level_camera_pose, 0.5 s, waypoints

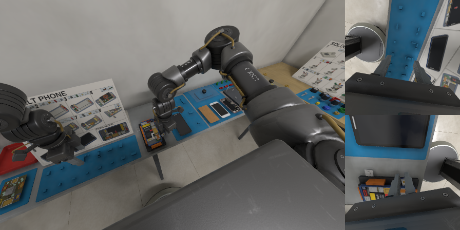R -36 528 327, 0 100 0, 66 0 -75, 12. L -372 459 174, 0 100 0, -42 0 91, 60. Base. Camera 564, 0 77 64, 100 0 0
R491632332500600500566500425012 L407615294500600500458500591060 B500500500

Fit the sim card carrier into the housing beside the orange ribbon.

R490632332500600500566500425010
